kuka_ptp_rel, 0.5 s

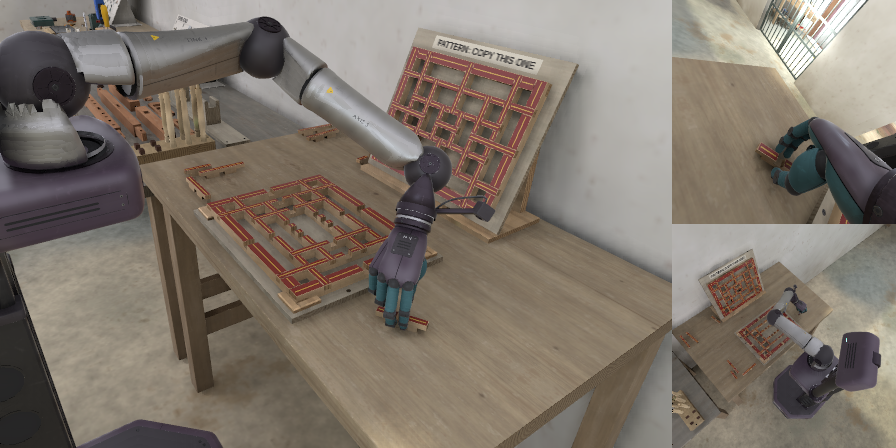R joints -7 90 -63 73 39 68 103, 453 -315 843, -3 -2 -100, -86 -51 4, 22, tips 15 28 124, 24 65 126, 6 65 125, -10 40 66, -21 39 59. Torso joints 783. Base. Camera -10 -769 1377, 51 70 -50, 82 -57 3

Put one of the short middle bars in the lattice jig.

PTP_REL {A1 0.27, A2 0.61, A3 0.32, A4 -0.64, A5 0.02, A6 -0.11, A7 0.56}
GRIP(11.9)
SET_thumb({thumb_x 0.0, thumb_y 4.9, thumb_z -0.1})
SET_index({index_x 0.0, index_y -7.1, index_z -1.0})
SET_middle({middle_x 0.0, middle_y -5.1, middle_z 0.0})
